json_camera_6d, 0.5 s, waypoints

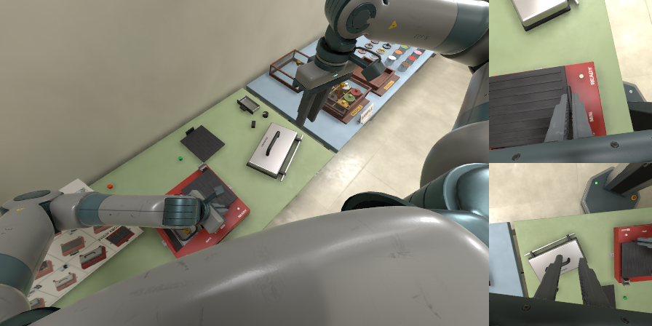R 171 -123 527, 0 49 87, -87 43 -24, 30. L -78 170 683, 27 22 94, 69 64 -35, 7. Base. Camera 780, 0 -49 -87
{"right": {"position": [0.171, -0.123, 0.527], "rotation": [0.490, 0.762, -0.424, -0.871, 0.426, -0.243], "gripper": 0.030}, "left": {"position": [-0.078, 0.170, 0.683], "rotation": [0.672, -0.740, -0.020, 0.689, 0.635, -0.348], "gripper": 0.007}, "base": [0.000, 0.000, 0.000]}

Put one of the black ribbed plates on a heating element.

{"right": {"position": [0.172, -0.123, 0.526], "rotation": [0.490, 0.762, -0.423, -0.871, 0.426, -0.243], "gripper": 0.030}, "left": {"position": [-0.081, 0.175, 0.693], "rotation": [0.674, -0.738, -0.025, 0.691, 0.642, -0.331], "gripper": 0.000}, "base": [0.000, 0.000, 0.000]}
